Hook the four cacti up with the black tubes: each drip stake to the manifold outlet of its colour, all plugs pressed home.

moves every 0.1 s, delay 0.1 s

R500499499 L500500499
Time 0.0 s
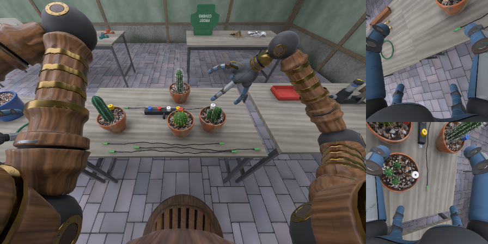C551 R552596389460583538562494578195t500390679i609500679m500609679r391500679e642597304 L346597308482581557595499531195t500610679i610500679m500390679r390500679e423522346

Li503500499r497500499
Li513500495r487500495
Li523500489r477500489
Li529500483r471500483
Li523500484r477500484
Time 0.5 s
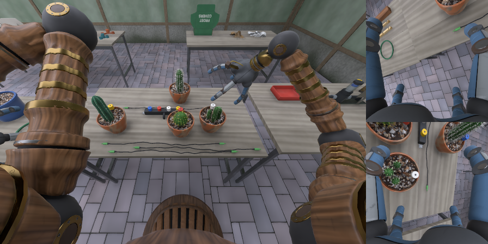C551 R552596389460583538562494578195t500390679i609500679m500609679r391500679e642597304 L346597308482581557595499531195t500610679i631500669m500390679r369500669e423522346

hold
Li507500494r493500494
hold
hold
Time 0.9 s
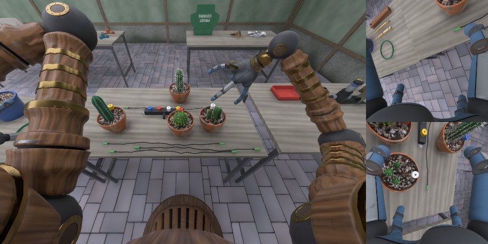C551 R552596389460583538562494578195t500390679i609500679m500609679r391500679e642597304 L346597308482581557595499531195t500610679i646500657m500390679r354500657e423522346

Ri503500499r497500499
Ri513500494r487500494
Ri523500489r477500489
Ri526500486r474500486
Ri522500486r478500486
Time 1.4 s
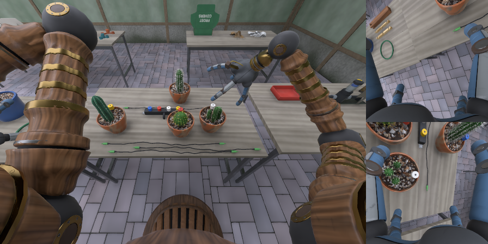C551 R552596389460583538562494578195t500390679i630500669m500609679r370500669e642597304 L346597308482581557595499531195t500610679i646500657m500390679r354500657e423522346

Ri515500488r485500488
Ri509500492r491500492
hold
Rt500501500 Lt500499500m500501500
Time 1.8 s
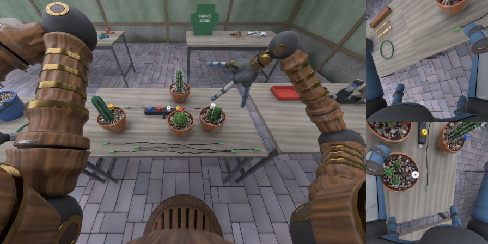C551 R552596389460583538562494578195t500390679i645500658m500609679r355500658e642597304 L346597308482581557595499531195t500610679i646500657m500390679r354500657e423522346

Rt500506500m500494500 L496497498500500502500t500494500m500506500
Rt500511500m500489500 L490492496500499504500t500488500m500512500
Rt500511500m500489500 L480484492500499509500t500489500m500512500
Rt500509500m500489500 L469474489500499515500t500491500m500511500
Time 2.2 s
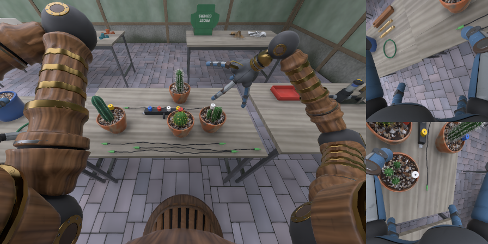C551 R552596389460583538562494578178t500401679i646500657m500599679r354500657e642597304 L341594307476579556595506532178t500599679i646500657m500401679r354500657e422522346

Rt500506500m500489500 L462466486500498519500t500494500m500511500
Rt500505500m500489500 L460459483499497521500t500495500m500511500e497496498
Rt500505500m500489500 L461454482498498523500t500495500m500511500e498496498
Rt500507500m500489500 L464451482498498523500t500493500m500511500e499499500
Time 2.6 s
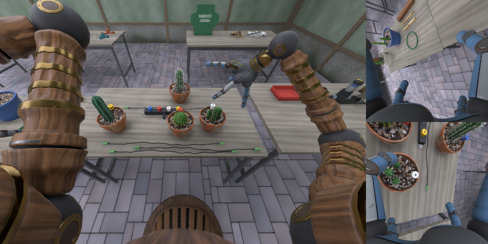C551 R552596389460583538562494578158t500408679i646500657m500586679r354500657e642597304 L324576300452569554588535533157t500591679i646500657m500414679r354500657e419520344

Rt500508500m500489500 L468450482498498523500t500492500m500511500e499501501
Rt500508500m500489500 L471447483497498523500t500492500m500512500e500501501
Rt500508500m500489500 L475445483496498523500t500492500m500512500e501501501
Rt500508500m500489500 L478443483495498524500t500492500m500512500e502503502
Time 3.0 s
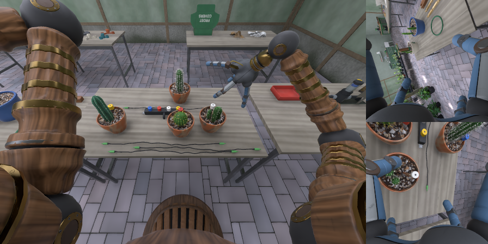C551 R552596390460583538562494578135t500418679i646500657m500573679r354500657e642597304 L310553293431552550570563532134t500581679i646500657m500428679r354500657e416518343

Rt500508500m500488500 L482441484494498524500t500492500m500512500e502505503
Rt500508500m500488500 L487440486494498523500t500492500m500512500e502506503
Rt500508500m500488500 L491439488494498523500t500492500m500512500e502506503
Rt500510500m500487500 L495438489493498524500t500489500m500512500e502507503
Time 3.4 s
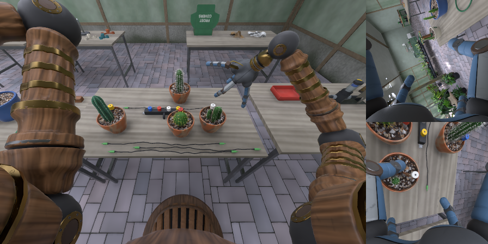C551 R552596390460583538562494578111t500428679i646500657m500559679r354500657e642597304 L303526287415530544544586526110t500571679i646500657m500442679r354500657e415519343

Rt500511500m500487500 L500438491492499524500t500488499m500513499e503508504
Rt500512500m500487496 L504438494492499523500t500488500m500513495e502509504
Rt500512500m500487490 L508438496491499523500t500488500m500512490e502510505
Rt500513500m500488488 L511439499490499523500t500488500m500511488e502510505
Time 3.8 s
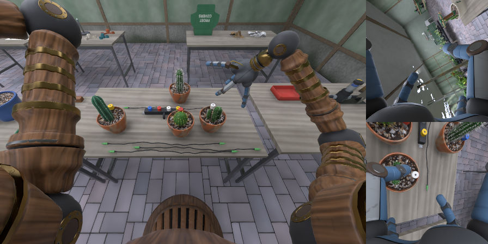C551 R552596390460583538562494578080t500443679i646500657m500543675r354500657e642597304 L305498284409505540512598514079t500556679i646500657m500458674r354500657e414520344

Rt500513498m500488488 L516440502490499523500t500488498m500512489e503511505
Rt500513492m500489492 L520441505490499523500t500488492m500511493e504512506
Rt500512488m500490496 L523443508490499524500t500489489m500511496e503514506
Rt500511487 L526445512489500523500t500490488e500515506
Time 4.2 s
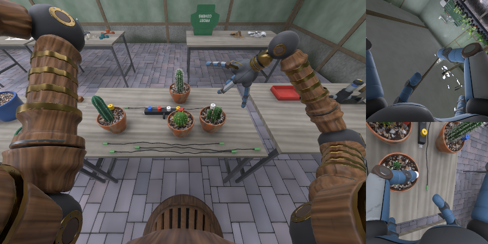C551 R552596390460583538562494578050t500460672i646500657m500529663r354500657e642597304 L313471287410481540479598498050t500541672i646500657m500471663r354500657e414523345

Rt500512491m500494500 L530448515488500523500t500488491m500506499e501515506
Rt500510495m500495499 L533451519488500523500t500490495m500504500e503515506
L535455523488500522500t500492498e503517507
Rt500504500m500498500 L538459526487500522500t500495499e502518507
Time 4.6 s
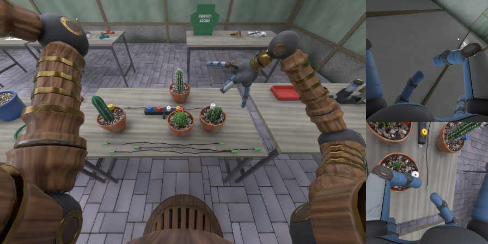C551 R552596390460583538562494578031t500472663i646500657m500523663r354500657e642597304 L327449295419462545449584480031t500528663i646500657m500477663r354500657e414528347

Rt500504500 L540463529487500522500t500496500e502519506
Rt500504500 L541467532487501522500t500496500e501520506
Rt500502499i500500501m500498499r500500501 L542472535486501522500t500498499i499500501m500502499r501500501e502521507
Rt500503498i497500503m500495497r503500503 L543477537486501521500t500497498i495500504m500505497r505500504
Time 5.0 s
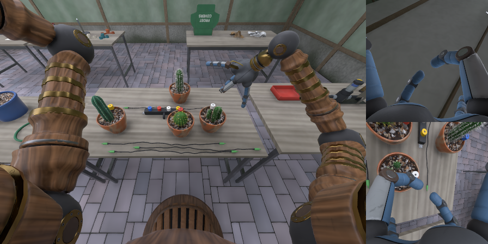C551 R552596389460583538562494578026t500476663i646500657m500522663r354500657e642597304 L346434310434448554426558465026t500523663i646500658m500478663r354500657e414534349

Rt500501500i500500501m500501500r500500501 L543483540486501521500t500499500i500500499m500499500r501500500
Rm500502501 L543488542486502520500i501500499m500498501r499500499e501522505
Rt500500501 L543493544486502520500e503523505
L543497544485502520500m500499501e503522505
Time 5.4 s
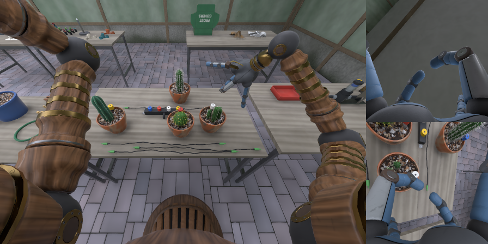C551 R552596389460583538562494578025t500477663i645500659m500522663r355500659e642597304 L366428329450444566414525456025t500522663i646500657m500478663r354500658e414542350

Ri502500498r498500498 L542503545485503519500
L541508545485503518500
L539514546485503518500e499526503
L538518546485504517500e501525503
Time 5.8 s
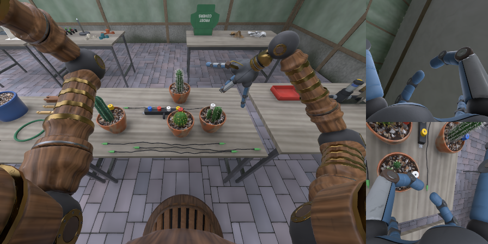C551 R552596389460583538562494578025t500478663i644500659m500522663r356500659e642597304 L385431350467449579410491457025t500522663i646500657m500478663r354500657e414551352

L536522545485504517500e502526503
L535526544485504516500e502528503
L533531543485505516500e502528502
L532534542485505515500e502527501
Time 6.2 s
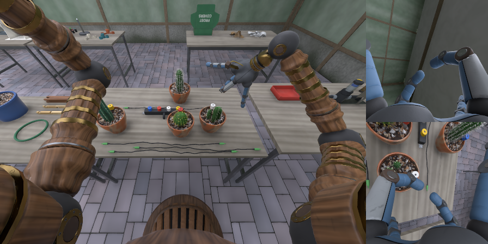C551 R552596389460583538562494578025t500478663i644500659m500522663r356500659e642597304 L401443370482461591415460467025t500522663i646500657m500478663r354500657e414561352

L530538540485505514500e502527500
L528541538485505514500e499528499
L526544536485506514500e499527498
L524547534485506513500e502528498
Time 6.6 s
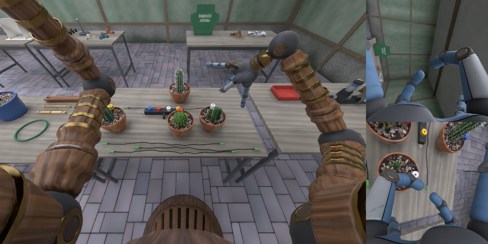C551 R552596389460583538562494578025t500478663i644500659m500522663r356500659e642597304 L414461388495480598424437483025t500522663i646500657m500478663r354500657e414572352

L522550532485506512500e502528497
L521552529485507512500e500528496
L519554526485507511500e499528495
L518555524485507510500e499527494
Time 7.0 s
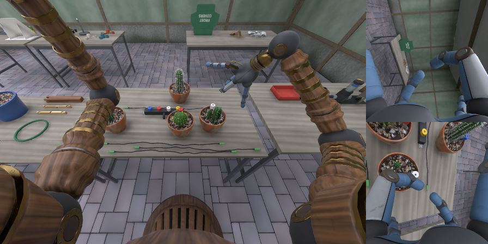C551 R552595389460583538562494578025t500478663i644500659m500522663r356500659e642597304 L425484401506502600436423505025t500522663i646500657m500478663r354500657e414584350

L516556521485507510500e501527494
L515558518485507510500e491526491
L514559515485508509500e468523485
L512559512484508508500e451518480
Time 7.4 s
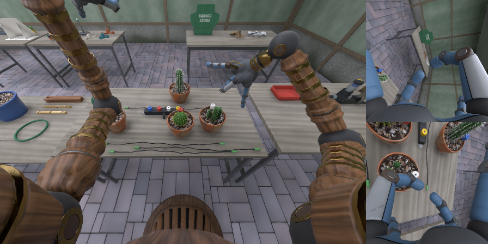C551 R552596389460583538562494578025t500478663i644500659m500522663r356500659e642597304 L432511410514525596450418529025t500522663i646500657m500478663r354500657e407595346

L509561509484508507500e446515476
L509562506485509507500e446511473
L509563503484509506500e448507472
L509562499484509505500e452502472
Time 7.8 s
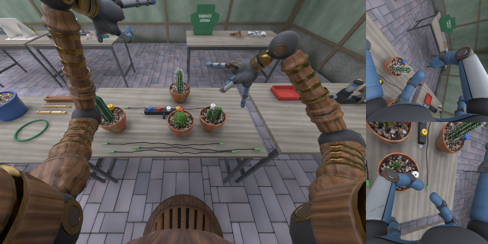C551 R552596389460583538562494578025t500478663i644500659m500522663r356500659e642597304 L438540413520548586464422552025t500522663i646500658m500478663r354500657e385600335

L508562496484510504500e454497471
L507562493484510504500e460497473
L506562490484510503500e470500476
L507562488484510502500e484510482
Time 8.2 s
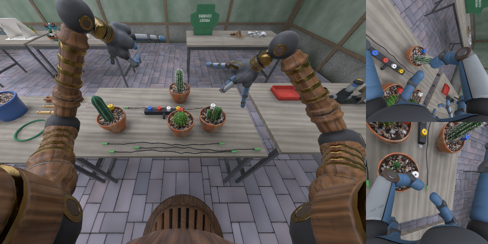C551 R552596389460583538562494578025t500478663i644500659m500522663r356500659e642597304 L442568411526567569477435572025t500522663i646500658m500478663r354500657e368600323

L506553487486509501500e490510486
L504540488488507501500e489503489
L502530488491505501500e493503492
L503529488492505500500e501510495
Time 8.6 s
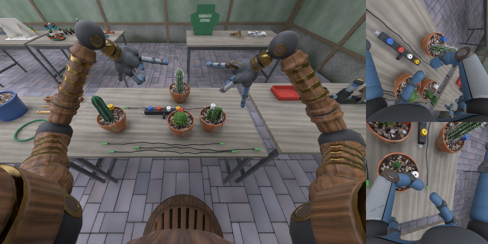C551 R552596389460583538562494578025t500478663i644500659m500522663r356500659e642597304 L444588405532579553486448584025t500522663i646500658m500478663r354500657e364604318

L504534486490506500500e503515494
L505541483488507500500e496508491
L504538483489506500500e491503489
L501525486492504499500e495504493
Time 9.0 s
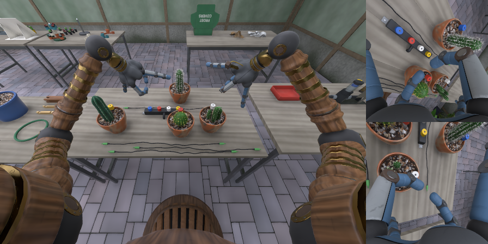C551 R552596389460583538562494578025t500478663i644500659m500522663r356500659e642597304 L446605398536586537494462592025t500522663i646500658m500478663r354500657e362608313

L501512491496503499500e501504498
L500504496498501500500
L500500499
hold
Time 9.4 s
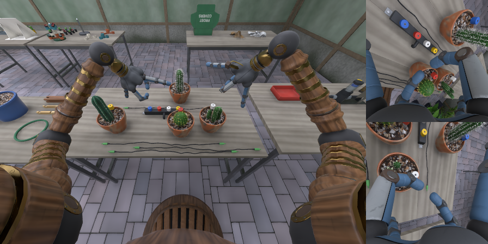C551 R552596389460583538562494578025t500478663i644500659m500522663r356500659e642597304 L446609396537587533496466594025t500522663i646500658m500478663r354500657e362609312

hold
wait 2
R500498498 L500498498
hold
R500499498
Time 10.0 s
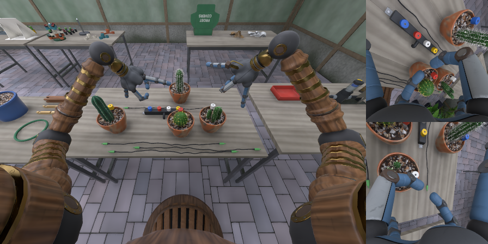C551 R552595389460583538562494578025t500478663i644500659m500522663r356500659e642597304 L446608396537587533496466594025t500522663i646500658m500478663r354500657e362609312

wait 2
R499498499
R499493499e499495501 L500494499e501494501
R500485498e499486501 L500485499e501485501
R500478498e499480501 L500477498e501479501
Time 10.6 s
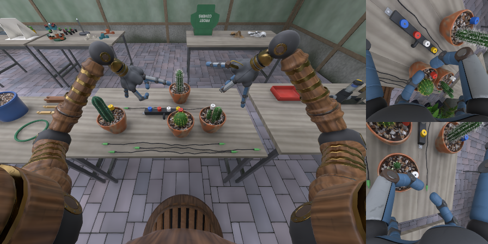C551 R552595389460583538562494578025t500478663i644500659m500522663r356500659e642597304 L446608396537587533496466594025t500522663i646500658m500478663r354500657e362609312

R500476498e499477502 L500475498e501477502
R500476499e499478502 L500476499e501478502
R500481499e499481501 L500481499e501481500
R500489499e499489500 L500489499e501488499
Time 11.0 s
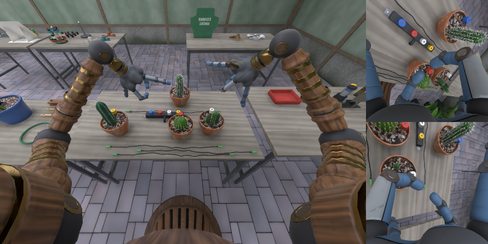C551 R552595389460583538562494578025t500478663i644500659m500522663r356500659e642596304 L446608396537587533496466594025t500522663i646500658m500478663r354500657e362608313

R500496499
L500499499
hold
hold
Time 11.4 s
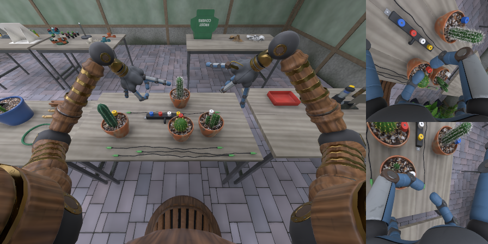C551 R552595389460583538562494578025t500478663i644500659m500522663r356500659e642597304 L446608396537587533496466594025t500522663i646500658m500478663r354500657e362609312

hold
B502503500
B507513502
B513527504
B519540505
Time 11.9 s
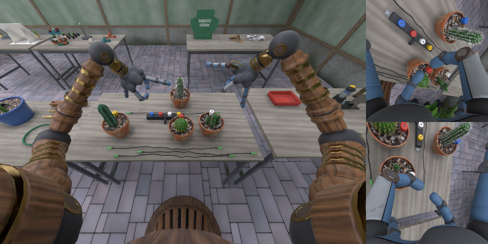C551 R552595389459583538562494578025t500478663i644500659m500522663r356500659e638597306 L445608396536587533496466594025t500522663i646500658m500478663r354500657e358609314

B523548506
B524551507
B523548507
B520541505
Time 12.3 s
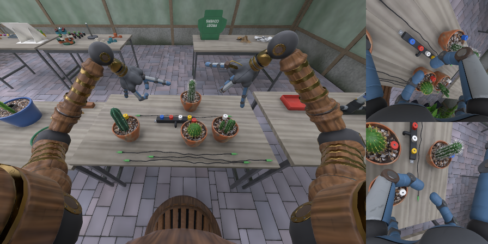C551 R552596389460584538562494578025t500478663i644500659m500522663r356500659e640597305 L446609396537587533496466594025t500522663i646500658m500478663r354500657e360609313

B515530504
B508517502
hold
hold
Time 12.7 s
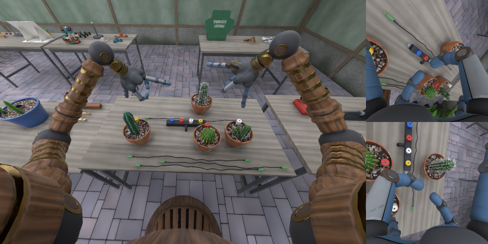C551 R553595388460584538562494578025t500478663i644500659m500522663r356500659e644597302 L447609395538587533496466594025t500522663i646500658m500478663r354500657e364609311

hold
hold
hold
hold
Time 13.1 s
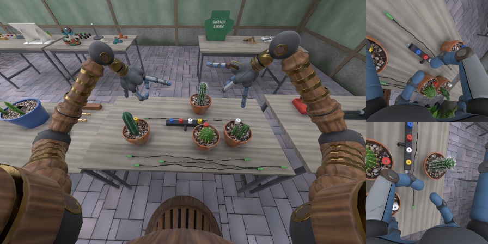C551 R552595389460583538562494578025t500478663i644500659m500522663r356500659e642597304 L446608396537587533496466594025t500522663i646500658m500478663r354500657e361609312

hold
hold
hold
hold
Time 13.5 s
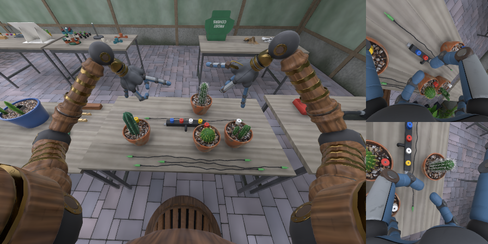C551 R552595389460583538562494578025t500478663i644500659m500522663r356500659e642597304 L446608396537587533496466594025t500522663i646500658m500478663r354500657e362609312

L498506501499500502500
L494515503499499505500
L490530507498498510500
L485543510497498513500
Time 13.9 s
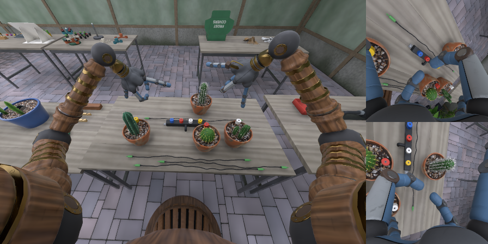C551 R552595389460583538562494578025t500478663i644500659m500522663r356500659e642597304 L444613397532589532497467594025t500522663i646500658m500478663r354500657e362609312

L481552514495498514500
L478556517493499513500
L478557517488500512500e503484513
L478556516484499511500e506476520
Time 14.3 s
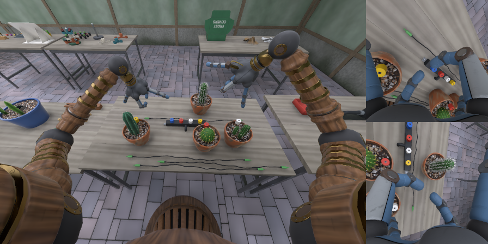C551 R552595389460583538562494578025t500478663i644500659m500522663r356500659e642597304 L435637404514596523502477597025t500522663i646500658m500478663r354500657e364608315

L481552513484499509500e515486522
L488547508487500507500e520498519
L494533503493500505500
L499519500
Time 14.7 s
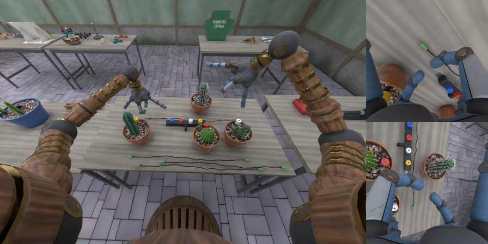C551 R552596389460583538562494578025t500478663i644500659m500522663r356500659e642597303 L428660408501600501503499600025t500522663i646500658m500478663r354500657e369605321

L500507498500500501500
L500501499
hold
hold
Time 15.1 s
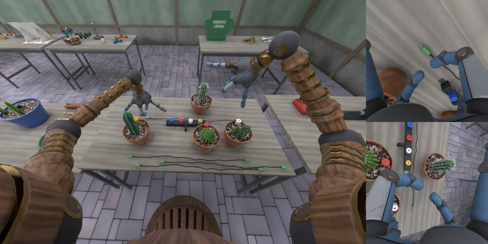C551 R552595389460583538562494578025t500478663i644500659m500522663r356500659e642597304 L428663408500600500503500600025t500522663i646500658m500478663r354500657e370606322

L498503500
L496508500
L495517501
L494525502
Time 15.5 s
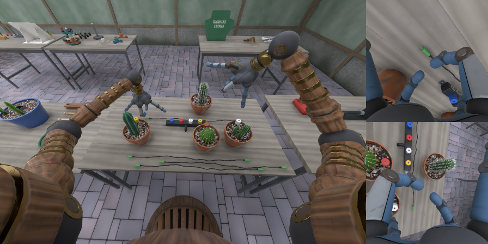C551 R552596389460583538562494578025t500478663i644500659m500522663r356500659e642597304 L426666409500600500503500600025t500522663i646500658m500478663r354500657e370608321

L496529502
L498528500501500500500
L499522499
L499514499
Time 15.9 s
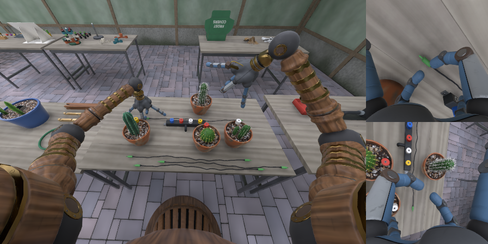C551 R552596389460583538562494578025t500478663i644500659m500522663r356500659e642597303 L425679410500600500503500600025t500522663i646500658m500478663r354500657e372613319

L500507499
L500503499
hold
hold
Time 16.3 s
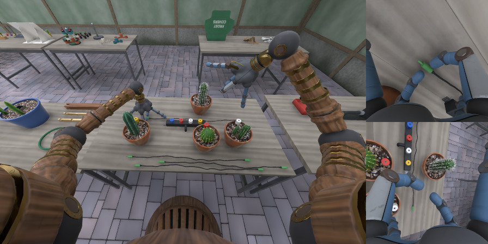C551 R552596389460583538562494578025t500478663i644500659m500522663r356500659e642597304 L425682410500600500503500600025t500522663i646500658m500478663r354500657e372614319

L500499499
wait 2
L500500499
L500502499
L500502499
L500502499
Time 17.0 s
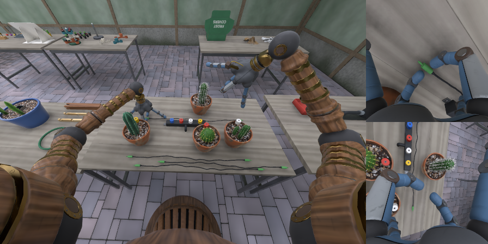C551 R552596389460583538562494578025t500478663i644500659m500522663r356500659e642597304 L425683410500600500503500600025t500522663i646500658m500478663r354500657e373614319

hold
L500501499
L500501499
L500502499
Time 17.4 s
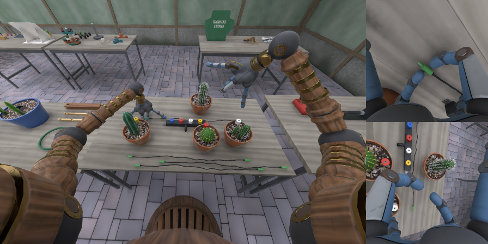C551 R552596389460583538562494578025t500478663i644500659m500522663r356500659e642597304 L425684410500600500503500600025t500522663i646500658m500478663r354500657e373615319

L500502499
L500502499
hold
L500502499
L500499499
